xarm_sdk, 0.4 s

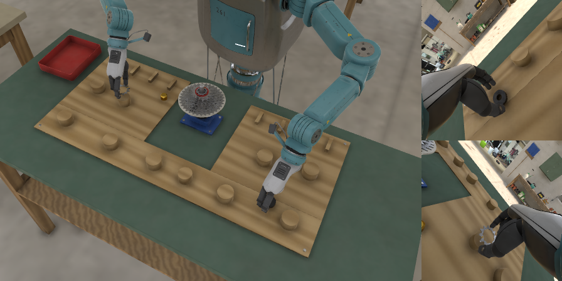R 607 -116 67, 3 1 -100, 90 43 3, 33, tips 15 13 124, 15 79 125, 6 44 71. L 632 483 35, 0 0 -100, -100 -8 0, 51, tips 15 -14 124, 24 -80 126, 6 -80 125. Base. Camera 1160 662 960, -50 -36 -79, -61 79 2
right.set_servo_cartesian([607.1, -116.1, 67.1, 178.3, 0.1, 115.2])
right.set_gripper_position(294)
right.move_thumb(14.8, 13.2, 124.3)
right.move_index(14.9, 79.3, 125.2)
right.move_middle(6.3, 43.6, 70.9)
left.set_servo_cartesian([632.3, 483.2, 35.5, 180.0, -0.1, -85.2])
left.set_gripper_position(454)
left.move_thumb(15.3, -13.8, 124.4)
left.move_index(23.9, -80.0, 125.6)
left.move_middle(6.3, -80.2, 125.3)
base.move(0.0, 0.0, 0.0)

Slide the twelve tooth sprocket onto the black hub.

right.set_servo_cartesian([604.1, -107.5, 75.1, 178.3, 0.1, 116.0])
right.set_gripper_position(262)
right.move_thumb(15.1, 15.1, 124.1)
right.move_index(15.1, 77.1, 125.1)
right.move_middle(6.3, 43.6, 70.8)
left.set_servo_cartesian([632.4, 483.1, 35.4, 180.0, -0.1, -85.2])
left.set_gripper_position(450)
left.move_thumb(15.3, -13.6, 124.4)
left.move_index(23.9, -80.2, 125.5)
left.move_middle(6.4, -79.6, 125.3)
base.move(0.0, 0.2, 0.0)
